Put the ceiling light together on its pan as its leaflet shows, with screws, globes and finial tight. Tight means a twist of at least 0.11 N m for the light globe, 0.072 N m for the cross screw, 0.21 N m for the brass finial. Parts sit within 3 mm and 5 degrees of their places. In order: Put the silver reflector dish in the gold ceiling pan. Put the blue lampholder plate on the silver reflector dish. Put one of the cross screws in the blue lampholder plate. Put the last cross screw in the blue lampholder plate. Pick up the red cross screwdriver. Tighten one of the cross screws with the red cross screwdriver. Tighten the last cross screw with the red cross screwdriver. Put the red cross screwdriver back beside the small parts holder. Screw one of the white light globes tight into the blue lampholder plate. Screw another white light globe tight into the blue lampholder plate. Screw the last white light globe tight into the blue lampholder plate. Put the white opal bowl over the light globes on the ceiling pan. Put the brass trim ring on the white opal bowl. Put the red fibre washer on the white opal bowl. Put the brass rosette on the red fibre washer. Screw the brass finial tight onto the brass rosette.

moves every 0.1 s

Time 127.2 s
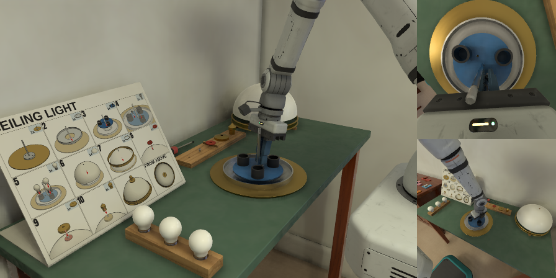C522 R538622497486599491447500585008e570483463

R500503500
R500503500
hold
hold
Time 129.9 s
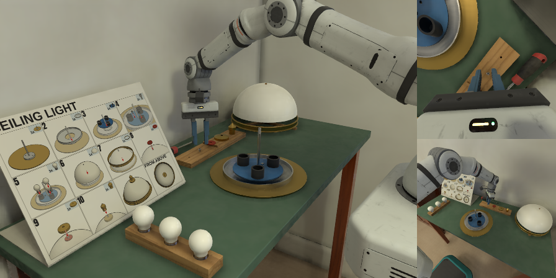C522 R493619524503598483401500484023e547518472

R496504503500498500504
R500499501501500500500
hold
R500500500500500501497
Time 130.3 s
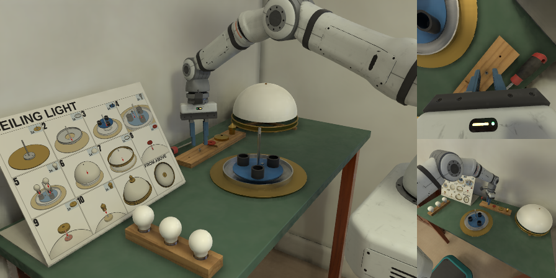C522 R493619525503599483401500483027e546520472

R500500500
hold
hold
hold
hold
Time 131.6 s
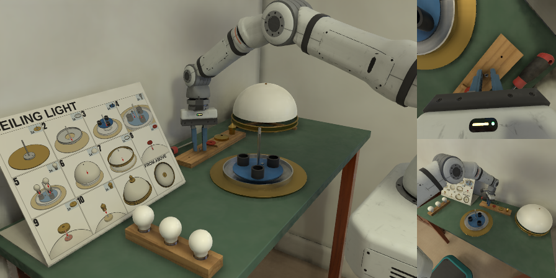C522 R493624525503598483401500483018e546523473

hold
R500500500
R500500500500500500496
R500500500
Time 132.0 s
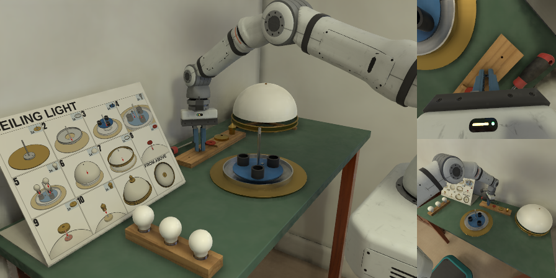C522 R493624525503598483401500483009e546522473

R500500500500500500497
hold
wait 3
R500492500
R501483499500498500500
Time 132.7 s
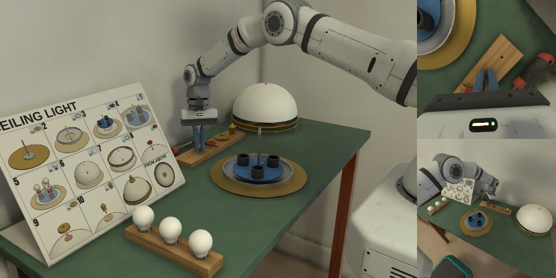C522 R493623525503598483401500483008e546522473

R507476493500487500500
R513473487500474500500
R519475481501462500500
R523479478501455499500
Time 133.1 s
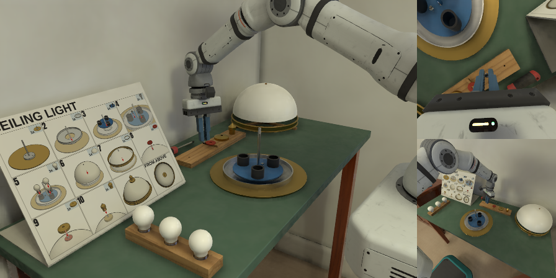C522 R498613520508599485413500450008e548509468

R524481476500451499500
R524481476500450499500
R524481477500450499500
R524480477500450499500
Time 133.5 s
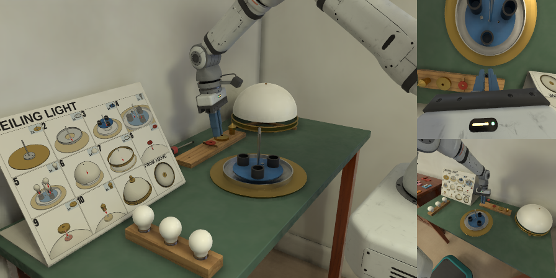C522 R509605510516599495469500405008e552493459

R523481477500451500500
R523481477500451500500
R522482477500451499500
R521483477500452499500
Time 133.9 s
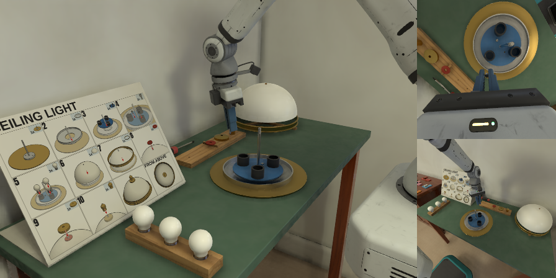C522 R517597501516599506533500406008e560478447

R520486478500454499500
R519488479500456500500
R517493480500459500500
R516498482500462499500
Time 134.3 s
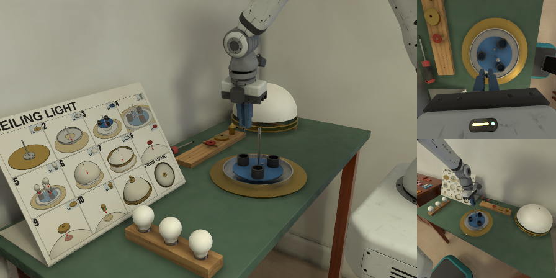C522 R527592491508598516589500454008e570467437

R513506485500469499500
R510516488500476500500
R506530493500486500500
R503540499
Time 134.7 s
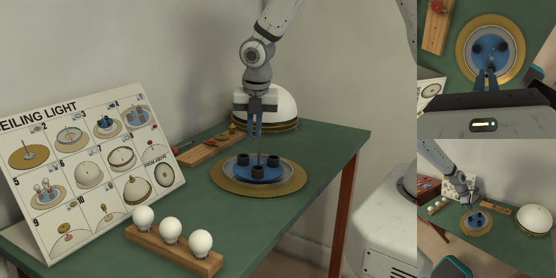C522 R531599485502598518599500489008e571467437

R501540504
R501533507
R501525507
R500520505
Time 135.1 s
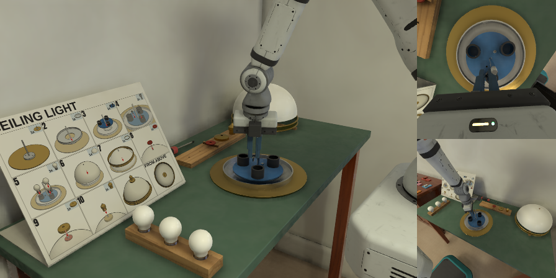C522 R531613488502598517599500489008e563475445

R500512502
hold
hold
hold
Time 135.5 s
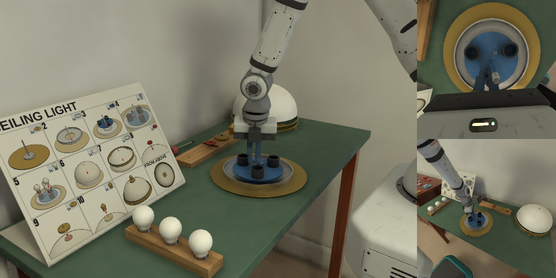C522 R531617488502598518599500489008e562477447

hold
hold
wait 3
R501500502500507500500
R502501504500513500500
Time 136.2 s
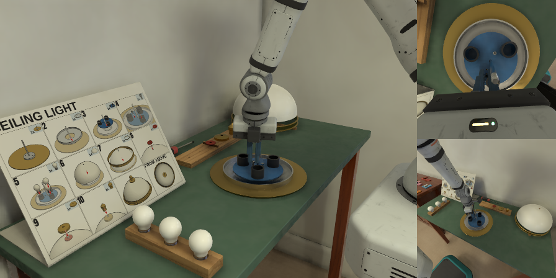C522 R532616488503598517599500485008e562477447

R502504504500512500500
R502507503500508500500
R501509501
R500510500
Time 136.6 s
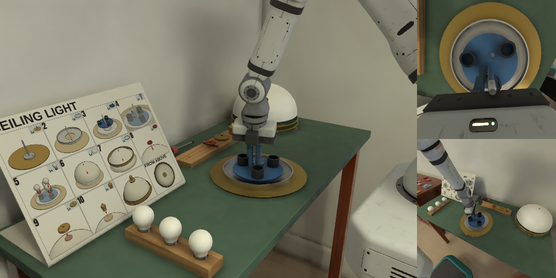C522 R532620490505598517596500473008e560479449

R500508500
R500506500
R500504500
R500503500
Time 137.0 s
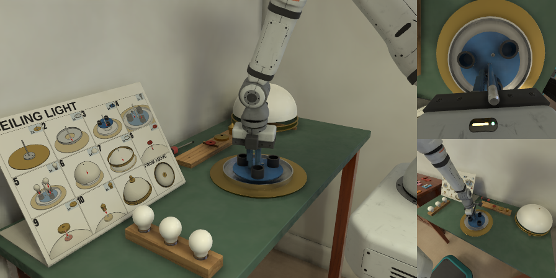C522 R532622490505598517596500473008e559481451

R500503499
R500503499
hold
hold
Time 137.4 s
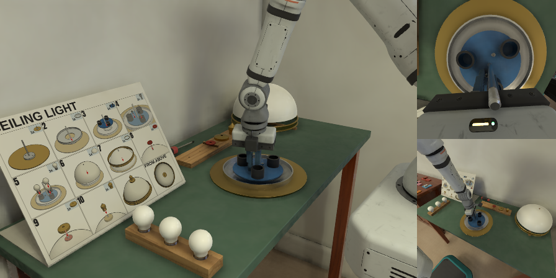C522 R532623490505598517596500473008e558482451

hold
R500500500499500500503
hold
hold
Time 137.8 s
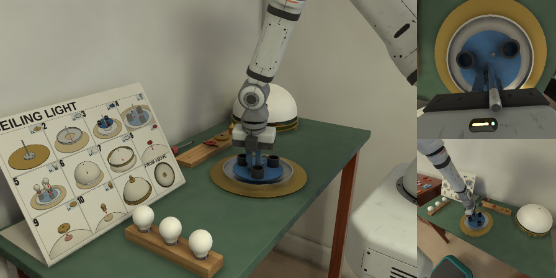C522 R532623490505599516596500473011e558482451

hold
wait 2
R500486499
R499474498
R496469491
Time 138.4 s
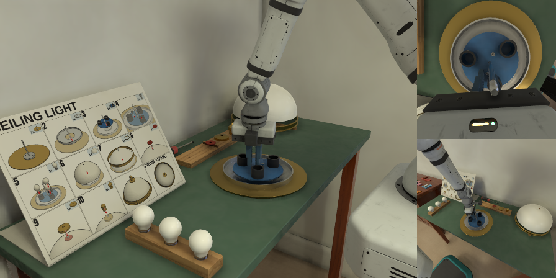C522 R532618489505599516596500473011e561478449

R490473486500501500505
R477483495499503501500
R465494510498504501510
R456502521496505501500
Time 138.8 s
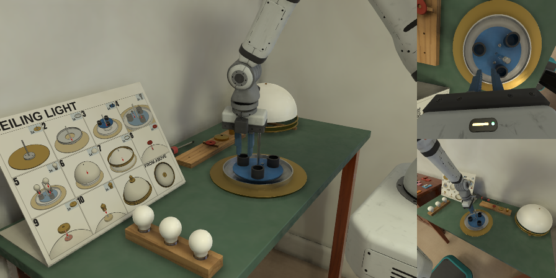C522 R525610487504599516595500470020e560476444

R452504525496506501505
R451504525497506501500
R451504526497506502505
R451504526497506502500
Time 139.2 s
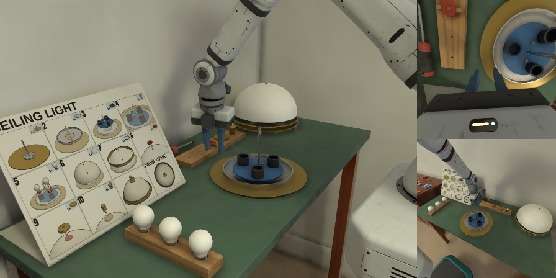C522 R502612499504599509592499461031e550488451

R451504526497506502506
R451504526497506502500
R452504526497506503505
R452504526497506503500
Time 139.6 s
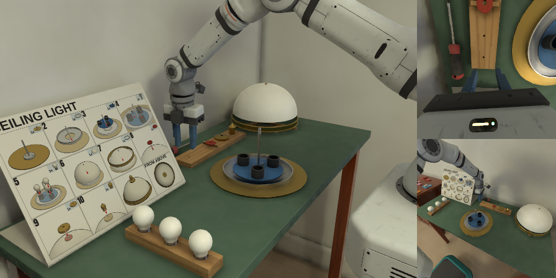C522 R483614509503600504589499454041e540506458

R453505525497505502500
R462511520498504502500
R474515515499503502500
R487510508
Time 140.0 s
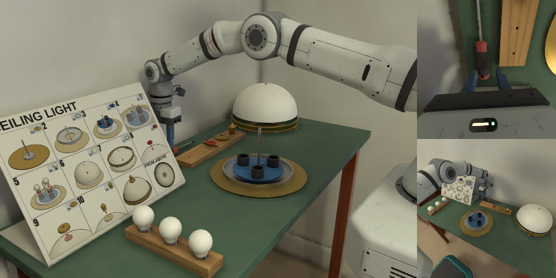C522 R464618519501600500585499447042e533531463

R495503503500501501505
hold
hold
hold
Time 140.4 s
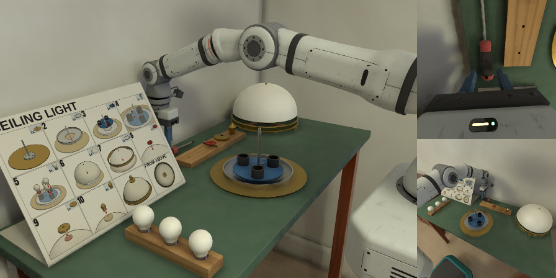C522 R463619519500600500584500446047e532534463

R501500500500500500497
hold
hold
hold
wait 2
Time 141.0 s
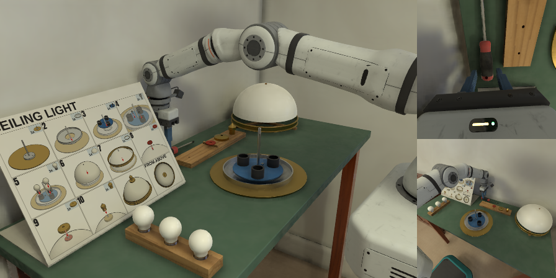C522 R463619519500600500584500446044e532534463

R501506501501501500500
R501513502501501500496
R501516502500501500500
R501515501500501500495
